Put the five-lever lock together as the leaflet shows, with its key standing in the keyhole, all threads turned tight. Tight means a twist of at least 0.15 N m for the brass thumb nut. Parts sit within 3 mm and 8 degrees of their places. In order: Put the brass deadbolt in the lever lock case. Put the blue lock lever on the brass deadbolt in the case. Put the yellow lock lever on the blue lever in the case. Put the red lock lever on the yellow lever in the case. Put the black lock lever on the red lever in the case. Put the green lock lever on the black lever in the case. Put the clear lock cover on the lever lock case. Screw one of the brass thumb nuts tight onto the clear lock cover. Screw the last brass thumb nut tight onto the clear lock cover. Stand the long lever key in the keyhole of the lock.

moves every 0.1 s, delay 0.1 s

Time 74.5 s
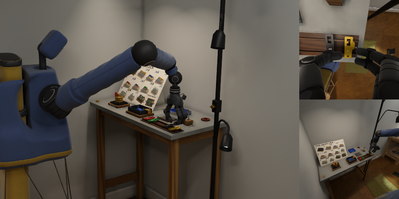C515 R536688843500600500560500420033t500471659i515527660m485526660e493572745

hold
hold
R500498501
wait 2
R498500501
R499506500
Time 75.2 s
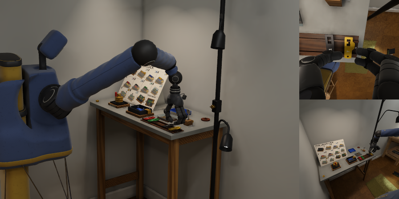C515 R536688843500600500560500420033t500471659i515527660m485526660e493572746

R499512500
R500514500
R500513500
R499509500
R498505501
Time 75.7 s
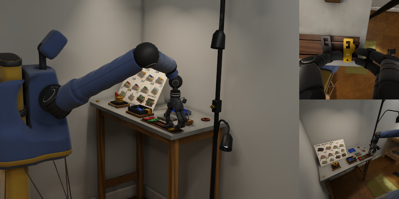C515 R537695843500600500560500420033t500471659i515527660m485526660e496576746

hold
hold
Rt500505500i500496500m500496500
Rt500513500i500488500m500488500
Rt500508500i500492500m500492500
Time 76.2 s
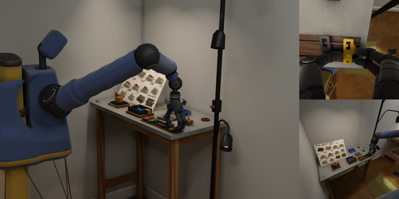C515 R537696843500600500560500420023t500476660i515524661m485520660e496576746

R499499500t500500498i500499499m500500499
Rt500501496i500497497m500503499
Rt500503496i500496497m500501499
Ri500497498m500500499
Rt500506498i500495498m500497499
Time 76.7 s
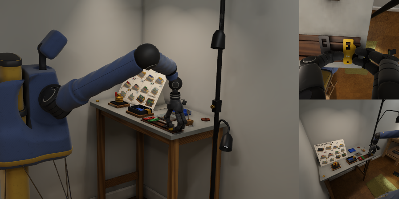C515 R537696843500600500560500420024t500476658i515524660m485520659e496577746

hold
Ri500494498
hold
Ri500493498
hold
R498497501
R498492505500501500500
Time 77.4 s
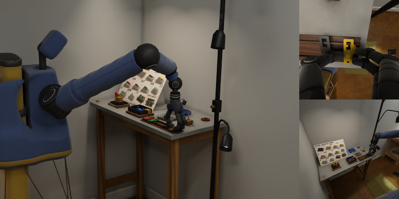C515 R537696843500600500560500420023t500476659i515525661m485518659e496576746

R497485511501503499500
R489481524503507495500e497492505
R479481536506513489500e496491505
R471483542511517483500e502506494
R467485542516520479500e505514489
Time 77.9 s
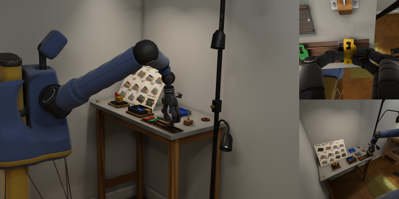C515 R529688858516598508545500411023t500476659i515525661m485519659e495574748

R467489539522521478500e503510492
R466491538526521480500e502503502
R466492538528520486500e505500512
R466493540529519492500e508498523
R467494542527520501500e508494533
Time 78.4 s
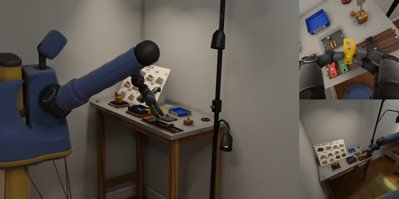C515 R513683879552578535511534407023t500476659i515525661m485519659e497573755

R465494544524521511500e505491539
R465494546516522521500e501487543
R466494548508522528500e500488545
R469495549499522531500e500490552
R473497547492522531500e501494559
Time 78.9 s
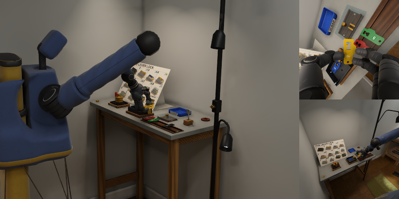C515 R495681904537587532457547423023t500476659i515525661m485519659e497564783

R476500547489521527500e501499568
R478503548487519522500t500504498i500492496e499504574
R484506544489516516500e493502568
R491509537493513509500e493503554
R499509526497508504500e498507535
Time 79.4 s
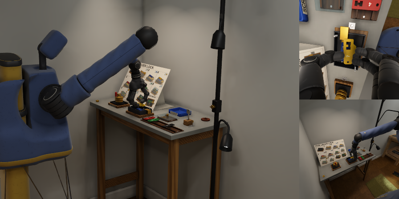C515 R484684927509599506422511439023t500476659i515524661m485518659e494563819

R505509515499504501500
R505506507500502500500
hold
hold
hold
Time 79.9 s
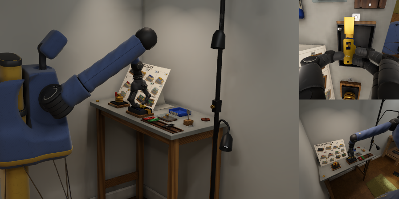C515 R486687931508600504419509442023t500476659i515524661m485518659e494566824

hold
R499500501
R499501501499500500500
R499502500
R499502500499500500500
R499501500
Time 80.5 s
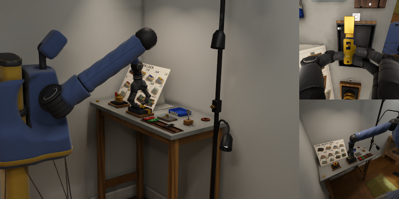C515 R486688931508600503419508442023t500476659i515524661m485518659e494566825

R498501501
R498502500
R499502500
hold
hold
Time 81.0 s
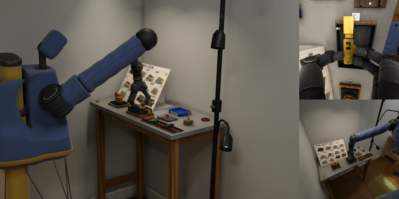C515 R486690931508600503419508442023t500476659i515524661m485518659e494567826

hold
Rt500502499i500496498
R499497500t500499500i500499500
R499489499500499500500t500498500i500502500m500502500
R500482495500496499500t500499500i500501500m500501500
R504481481502482496500t500498500i500503500m500505500
R509485467504468492500i500501500m500505501e499485449
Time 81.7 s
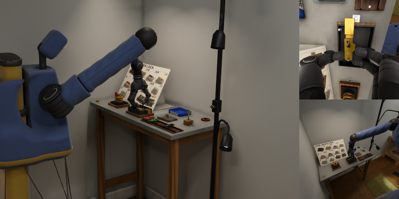C515 R487685929509600504423509437025t500475659i515525661m485519659e493563819

R512490460504459489500m500505501e499486442
R511496462501455488500i500499500e500492446
R510500467496455492500e500496459
R511502470491457495500e498497471
R511502471488459500500e499498480
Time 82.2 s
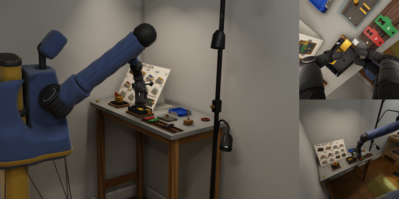C515 R493682910516597516493517402029t500473659i515526661m485525660e492557794

R511504471486461504500e499500489
R510506473487466506500e500500495
R509509474489471507500e501502497
R507508479493479505500e503503497
R505509486497487503500e504505496
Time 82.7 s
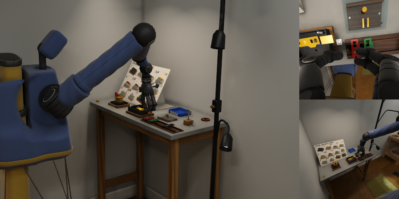C515 R499686894502600502553501415029t500473659i515525661m485525660e492557790

R502506493499494501500
hold
R499499500
hold
hold
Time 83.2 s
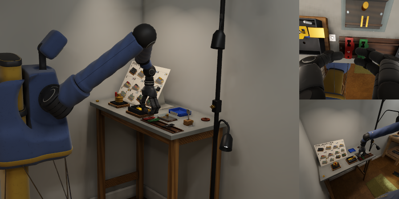C515 R500689891500600500560500420029t500473659i515525661m485525660e492558789

hold
R498506500
R498513499
R498515499
R499513500
R498509500
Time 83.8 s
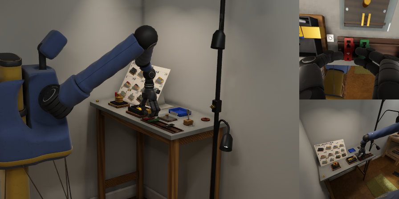C515 R500695891500600500560500420029t500473659i515525661m485525660e495561790

R498505500
hold
R499500501
Rt500505500i500496500m500496501
Rt500507500i500493500m500493501
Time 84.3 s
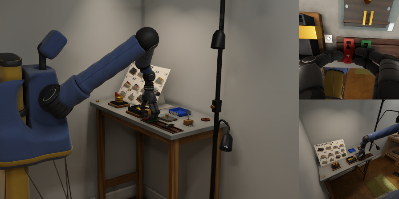C515 R500696891500600500560500420029t500473659i515525660m485525660e496562791

Rt500502499i500499500m500499500
Rt500503498i500498499m500499499
Rt500505497i500496498m500499498
hold
Rt500505498i500495498m500498499
Rm500498500
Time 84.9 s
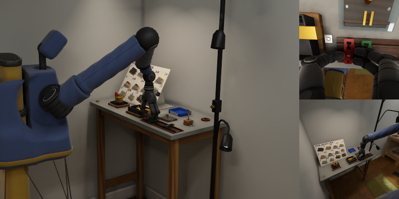C515 R500696891500600500560500420021t500477659i515523660m485519658e496562791

Rt500505498
Ri500494498
hold
R499498500
R498490501500502500500
R496480503501506499500
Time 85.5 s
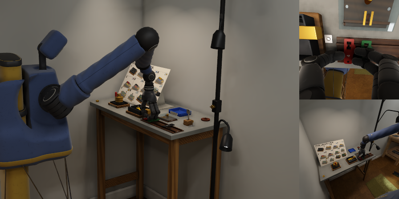C515 R500696891500600500559500420021t500477659i515523660m485519659e495562790

R491471512505517495500e492489493
R485469522509529492500e494492495
R482475528512535493500e501502498
R482484529514537495500
R484490531513539498500
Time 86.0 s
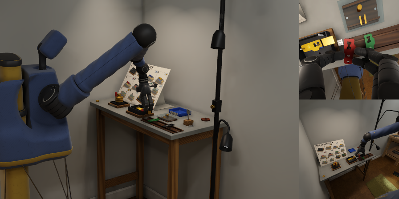C515 R494683901513598512519509402021t500477659i515523660m485519659e493559789

R483493534510541502500e502502528
R482496537507542506500e501503539
R483500539502542510500e501506550
R487505539498539511500e502511554
R492510536497533509500t500506498m500498499e503515551
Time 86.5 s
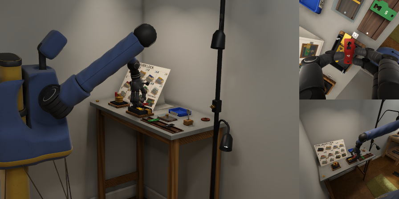C515 R486682922513599509438515423021t500477659i515523660m485519659e493561812

R497512529498524505500
R502510519499514502500
R503507510500507501500
hold
hold
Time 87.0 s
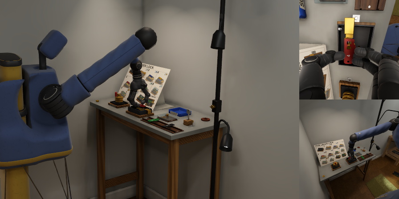C515 R486687931509600503420509441021t500478659i515523661m485519659e494566825

R499499500
hold
hold
R499500501
R499501501
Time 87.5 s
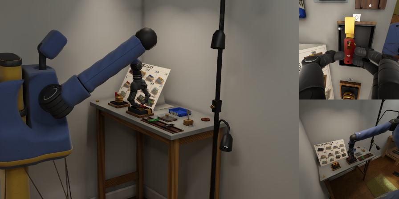C515 R486687931509600504420510441021t500478659i515523661m485519659e494566825

R499501501
R498501500
R498502500
R499502500
R499502501
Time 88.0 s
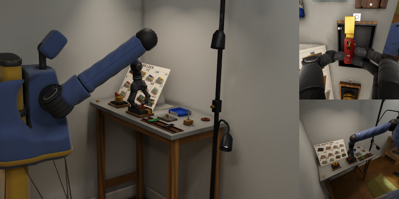C515 R486689931509599504420510441021t500478659i515523661m485519659e495567825

R499502501
hold
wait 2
R498498500t500503499i500496499m500499500
R498497500t500501500i500499500m500499500
R499489499500499500500t500498500i500502500m500502500
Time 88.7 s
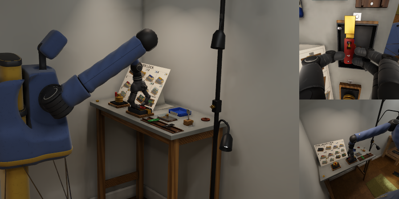C515 R486689931509600504420510441021t500478660i515523661m485519659e495567825

R501481496500497499500t500499500i500501500m500501500
R508476482503492496500t500497500i500502500m500503500e497486469
R515477468507485491500t500498499i500500499m500503500e500485445
R518482458510480485500t500499499e503489429
R518489456512478479500e503496424
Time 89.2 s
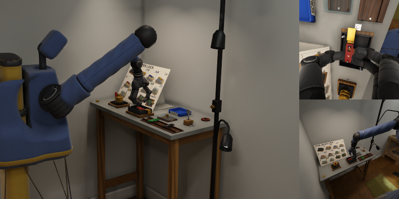C515 R491680922517598513432521429025t500475659i515524660m485522659e494560803

R519494456510476475500m500501501e502501428
R520497455506475472500e501506432
R522499453498473473500e500510438
R524500450489473476500e499512443
R525501452481473486500e497512449
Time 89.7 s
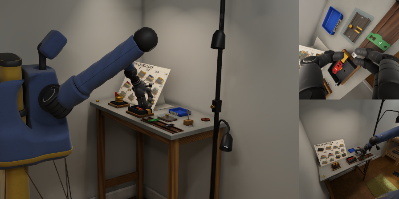C515 R506677894547579538496545411026t500475659i515524660m485523660e493563768

R524502457475475496500e496509461
R524502461472477505500e496506474
R523504463472477513500e498504487
R523505464475477518500e502504496
R524508462478478521500e505504504
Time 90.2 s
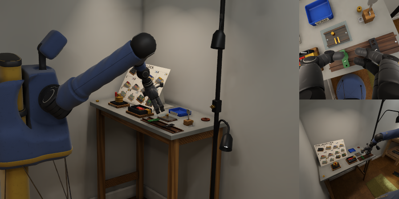C515 R518680873528595518535507407026t500475659i515524660m485523660e492566755

R522511465484481518500
R518512470490485513500
R512512477494490508500
R507511485497494504500
R503507493
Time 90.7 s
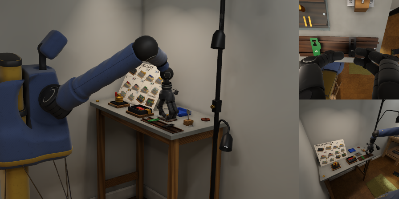C515 R527687857500600501560501420026t500475659i515524660m485523660e495570754

R500502498499499499500
hold
hold
R499505502500501500500
R499512503
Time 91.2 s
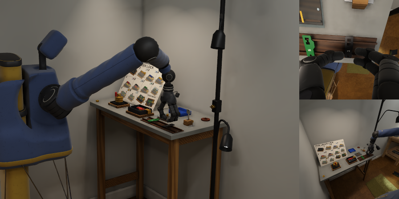C515 R528689856500600500561500420026t500475659i515524660m485523660e495571755

R499516502e511516503
R499514502e513521499
R499509501500501500500e510518497
R499504500
R499501500
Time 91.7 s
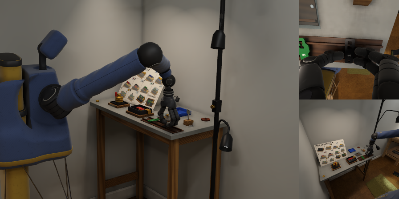C515 R528696856500600500560500420026t500475659i515524660m485523660e499577755

hold
hold
Rt500504500i500496500m500496500
Rt500505500i500495500m500495500
Rm500495500
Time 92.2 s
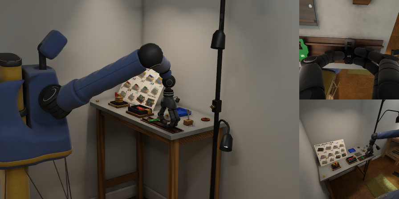C515 R528696856500600500560500420020t500478659i515521660m485520660e500577755

Rt500503500i500495500m500495500
Rt500500499i500499499m500499499
Rt500502497i500498498m500498498
Rt500505497i500497498m500497498
Rt500505497
Ri500496499m500496499
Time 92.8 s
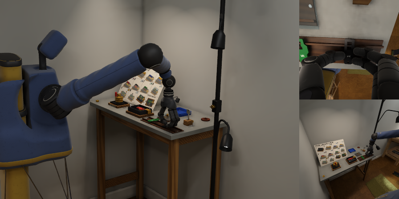C515 R528696856500600500560500420019t500478659i515520660m485519660e500577755

Rt500506497
Ri500495498
hold
hold
R497493504
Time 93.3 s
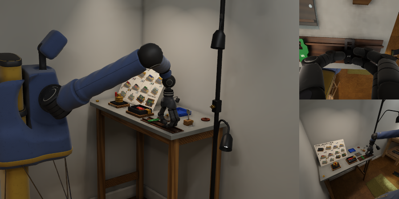C515 R528696856500600500560500420019t500478659i515520660m485519660e500577755

R493486511501502498500
R485482524503509494500
R476482535507515489500
R471483539514520483500e496494499
R470485538520522480500e495495496
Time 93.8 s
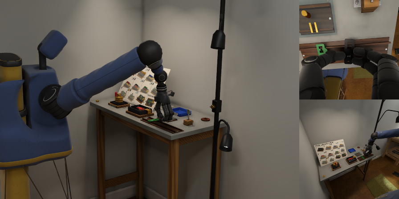C515 R518688872521597512538503408019t500478659i515520660m485519660e498573758

R470487536524523482500e498498498
R471489536527523486500e501499507
R471490538527523492500e504498517
R470490541527524500500e504497529
R470490545521526510500e503492539
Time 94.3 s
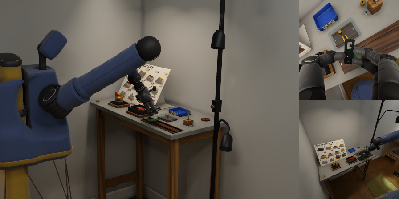C515 R503682894546581537497543410019t500478658i515520660m485519660e498569767

R470490548514527520500e501489546
R472491549504527526500e499490552
R475493548496526528500e499493558
R479497546491524526500e499499564
R481500545488522522500e498504571
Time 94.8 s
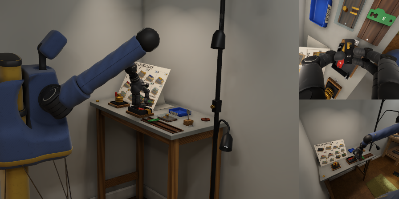C515 R491680916524595520442530424019t500478658i515520660m485519660e496563799

R484506541489518517500e498509566
R490512533492514510500
R496514522496510504500
R500513511499505501500
R502508504500502500500
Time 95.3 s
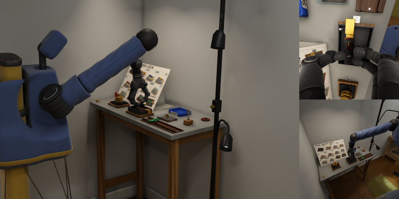C515 R486686931509600503422509438019t500478659i515520660m485519660e495568824

hold
hold
hold
hold
R499500500501500501500
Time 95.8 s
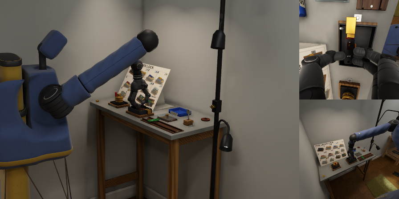C515 R486687931509600503421509439019t500478659i515520660m485519660e496569825

R499501500
R499502500
R499502501
R498501501
R498501500
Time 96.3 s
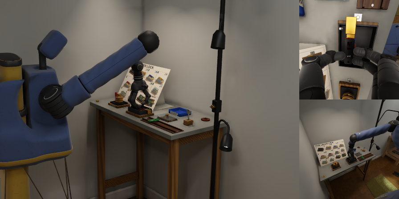C515 R486688931508600504421509439019t500478659i515520660m485519660e497570824

R499502500
R499502500
R499501501
hold
Rt500505498
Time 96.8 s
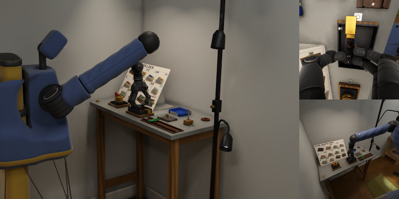C515 R487690931508600504421509439019t500478658i515520660m485519660e497571824

hold
Rt500504498i500496498m500497498
Rt500501499i500499499m500499499
R499497500t500499500i500501500m500501500
R499490499t500498499i500503500m500503500
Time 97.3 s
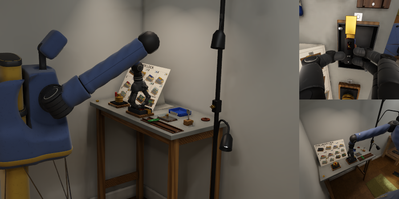C515 R487689931508600504421509439019t500478659i515520660m485519660e497571824

R500482496501498500500t500499500i500501500m500501500
R504479483503488496500t500495500i500505500m500507500
R510481468505477492500m500506500e499485450
R513487460506469487500i500504500
R514492458506465483500
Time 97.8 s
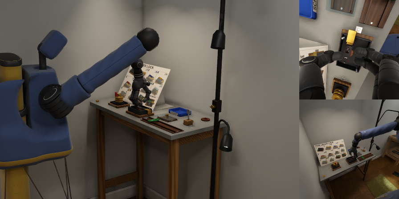C515 R491681920516598515445521419030t500473658i515525660m485526660e496564804

R514497459501462483500
R514501460494460486500e497497451
R514502464488461493500e492491465
R515502466483464500500e492492479
R515504468481467505500e498498489
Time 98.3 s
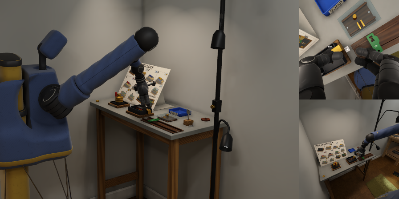C515 R500681899520596518517515403031t500472658i515526660m485527660e494560781

R515507469482469509500e501502497
R514509471486473510500e502503500
R511510474490479509500
R507510480494486505500
R504509488497492502500
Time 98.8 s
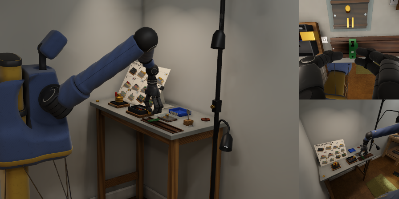C515 R507687883500600501558501419031t500472658i515526660m485527660e494562779

R501506494
hold
hold
hold
R499505500
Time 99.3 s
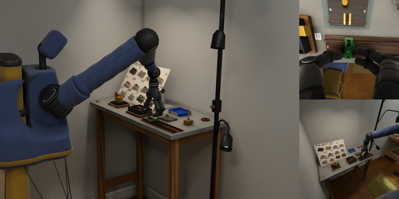C515 R507689882500600500559500419031t500472658i515526660m485527660e495563778

R499512500500499500500
R499515500
R499513500
R498509500
R498504500
